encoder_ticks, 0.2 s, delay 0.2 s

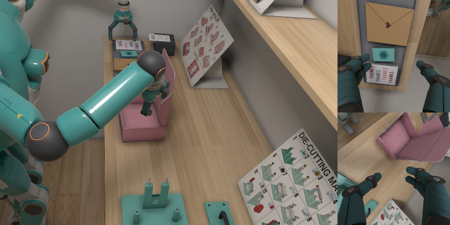R joints 73 71 -33 91 104 -88 -15, 532 -244 1097, 20 47 -86, 55 68 49, 53, tips 0 -36 145, 12 35 147, -12 34 146. L joints 86 87 -84 80 103 -77 13, 489 496 944, 2 -1 -100, -100 -5 -2, 101, tips 0 59 145, 12 -59 146, -12 -58 147. Torso joints 472. Base. Camera 348 -1059 1723, 22 76 -62, 98 -17 13
2882,2852,1672,3083,3229,1049,1877,53,0,-36,145,12,35,147,-12,34,146,3025,3038,1097,2953,3223,1169,2197,101,0,59,145,12,-59,146,-12,-58,147,472,0,0,2048

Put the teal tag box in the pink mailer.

2877,2859,1677,3092,3233,1051,1879,54,0,-36,145,12,35,147,-12,34,146,3025,3047,1098,2967,3222,1171,2203,101,0,60,145,12,-59,146,-12,-59,146,472,48,12,2055
